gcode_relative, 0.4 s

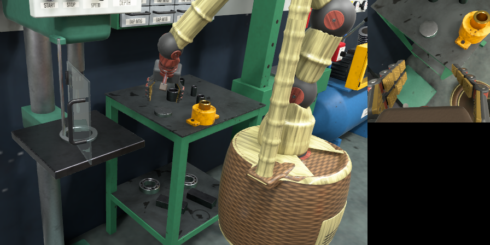R 496 93 163, 42 -35 -84, -72 -69 -8, 96. Camera -432 970 667, 62 -66 -43, -70 -71 9

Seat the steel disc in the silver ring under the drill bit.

G91 G1 X61.3 Y-66.6 Z-23.8 A-1.9 B-2.3 C1.2 S108.9
